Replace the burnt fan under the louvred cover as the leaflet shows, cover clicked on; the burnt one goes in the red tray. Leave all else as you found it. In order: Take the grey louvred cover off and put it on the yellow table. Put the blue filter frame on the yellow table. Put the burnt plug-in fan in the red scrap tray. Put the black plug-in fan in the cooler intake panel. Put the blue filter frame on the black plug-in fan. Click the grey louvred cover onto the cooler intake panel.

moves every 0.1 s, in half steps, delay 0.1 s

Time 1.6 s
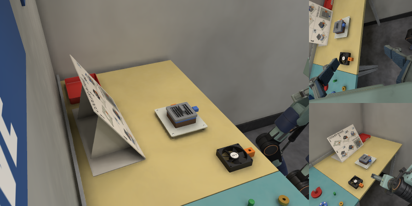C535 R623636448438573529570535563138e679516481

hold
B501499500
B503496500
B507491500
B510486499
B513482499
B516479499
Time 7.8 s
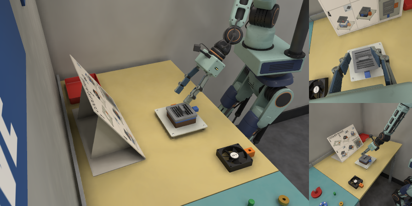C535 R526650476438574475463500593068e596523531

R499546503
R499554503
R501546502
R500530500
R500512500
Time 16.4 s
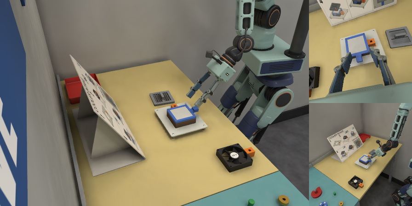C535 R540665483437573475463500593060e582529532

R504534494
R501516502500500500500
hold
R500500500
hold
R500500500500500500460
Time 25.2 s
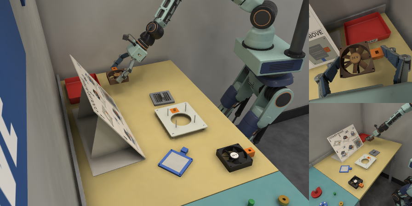C535 R440665548431568476467500594123e548559595

R394504499e454534407
R399502481501504502500e456540386
R403498468e461552379
R420498462502504504500e471556395
R443496467e482548424
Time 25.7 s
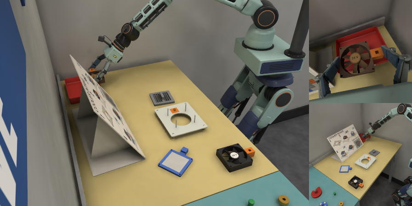C535 R416666545431568477469501595123e537572566

R467496478e492530460
hold
hold
hold
hold
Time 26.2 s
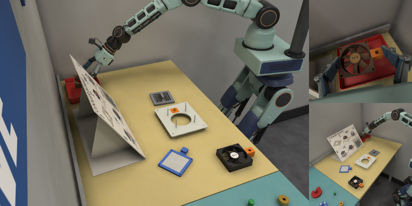C535 R410666541429567478470500595123e536576561

hold
R501498497
hold
R499498498
hold
hold
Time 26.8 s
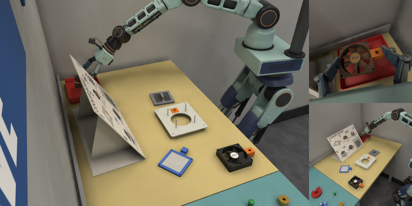C535 R410666540430568478470500595123e536576561

R505520506
R508540512499500498500
R504556509
R501558506
R502546499
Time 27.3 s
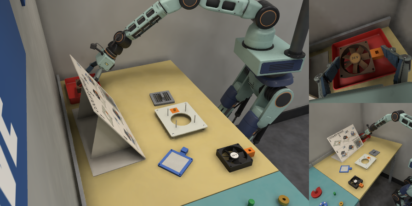C535 R411677542430568478470500595123e534583564

R500526500
R501510502
R503506501
hold
hold
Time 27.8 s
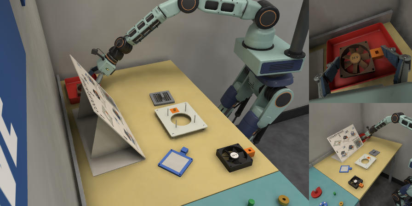C535 R411680542429567478470500595123e534585565

R502502499499502498513
R502500499
hold
R500494500
R500478500
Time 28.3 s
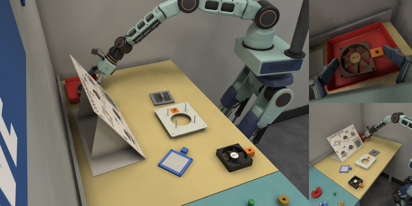C535 R411680542430568478471500596136e534584565

R501456502
R507430506
R518418509
R549440524501498497500
R581472533502498495500
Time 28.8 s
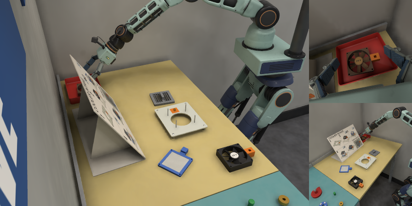C535 R416663545430568478470500596136e539568567

R601492519502498495500
R608502494502496495500
R606506472
R604506458500498496500e533464542
R600504449499498494500e527464516
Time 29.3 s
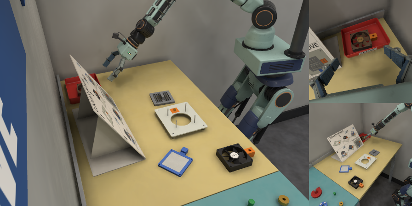C535 R444662543432570479469499595136e549553587

R595504443e522472510
R592504442500498496500
R591504435
R589504430501498497500
R585504432501498497500
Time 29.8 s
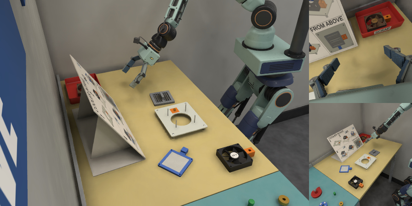C535 R472663524435572478468500595136e554547586

R582504431501498497500
R582504429501498497500
R581502427
R580502425501498497500
R577502424
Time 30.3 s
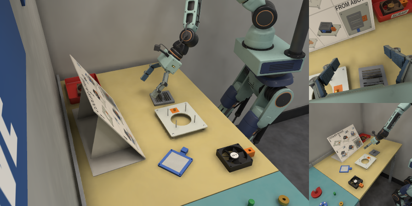C535 R492663507436573478467500594136e554544575

R575504425501500497500e493502448
R575502425
R575502423501498497500
R576502421
R574502421
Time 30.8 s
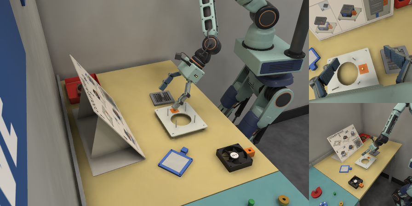C535 R514664486437575478466500594136e553545558

R574502421e498518430
R575502419e498522430
R573502420501500497500
R572502418
R570502419499498498500
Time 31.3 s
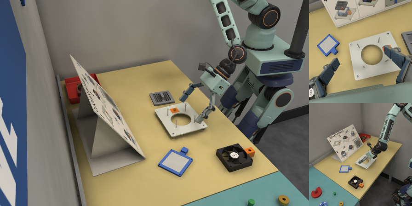C535 R534664464438575478466500594136e555550537

R572502418e514528427
R570502419e517530428
R571502416e525530426
R571502416499498498500e531530428
R569502417e534532431
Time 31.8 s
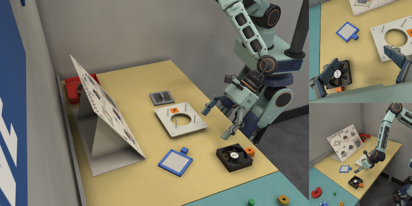C535 R554665441439576478466500594136e562558517

R566500423e536534435
R562502429
R547500445499498498500
R531500463
R514500482
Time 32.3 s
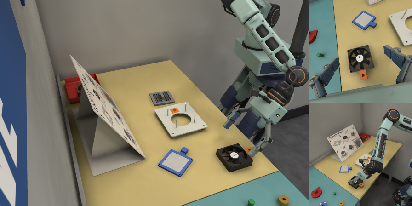C535 R569665424440577478465500594136e571565503

hold
hold
R500500500500500500500
hold
R500500500
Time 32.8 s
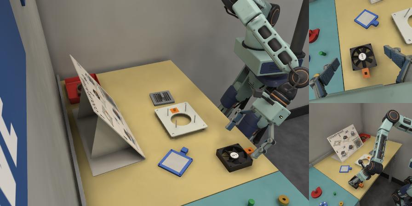C535 R569665424440577478465500594136e571565502

hold
hold
hold
R498500501
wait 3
R500516500500500500480
R499534498
R498550496
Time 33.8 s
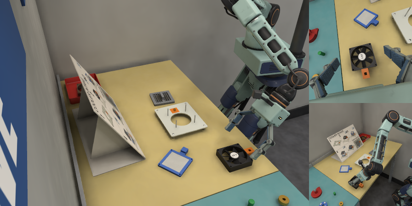C535 R569669424440577478465500594129e571567501

R498554496e497540484
R498546501
R498530501
R500514500
hold
